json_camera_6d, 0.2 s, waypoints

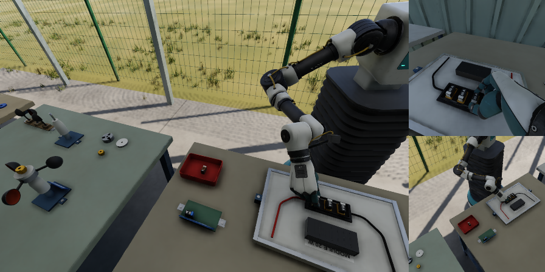R 363 204 618, 53 74 41, -40 65 -65, 12, tips 16 28 124, 15 65 125, 6 45 63, -10 43 56, -22 42 51. Base. Camera 1442, -7 -73 -68
{"arm": {"position": [0.363, 0.204, 0.618], "rotation": [0.749, -0.182, -0.637, -0.397, 0.647, -0.652], "gripper": 0.012, "thumb": [0.016, 0.028, 0.124], "index": [0.015, 0.065, 0.125], "middle": [0.006, 0.045, 0.063], "ring": [-0.010, 0.043, 0.056], "little": [-0.022, 0.042, 0.051]}, "base": [0.000, 0.000, 0.000]}

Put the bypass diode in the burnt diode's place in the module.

{"arm": {"position": [0.363, 0.205, 0.620], "rotation": [0.749, -0.178, -0.639, -0.398, 0.650, -0.647], "gripper": 0.000, "thumb": [0.016, 0.043, 0.120], "index": [0.017, 0.050, 0.120], "middle": [0.006, 0.045, 0.063], "ring": [-0.010, 0.043, 0.055], "little": [-0.022, 0.042, 0.051]}, "base": [0.000, 0.000, 0.000]}
